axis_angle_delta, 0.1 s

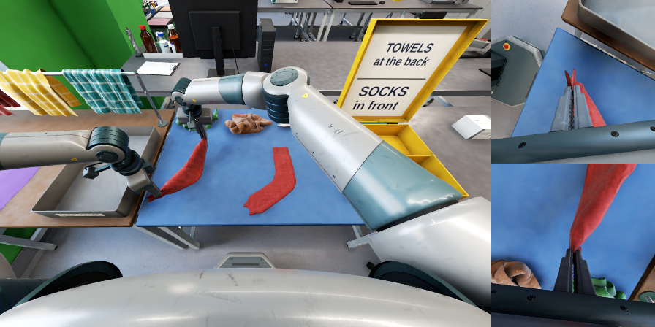R 684 200 97, 21 0 -98, 1 100 1, 4. L 393 331 98, 0 0 -100, 81 58 0, 4. Base. Head 0 54. Camera 129 4 653, 58 0 -81, 0 -100 0

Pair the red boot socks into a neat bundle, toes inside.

right position: 0.3 -1.8 3.2; rotation: -0.63 0.73 -0.26 0.1; gripper: 0.1
left position: 0.4 -1.8 3.2; rotation: 0.58 0.80 0.14 0.1; gripper: 0.1
base: 0.0 0.0 0.0
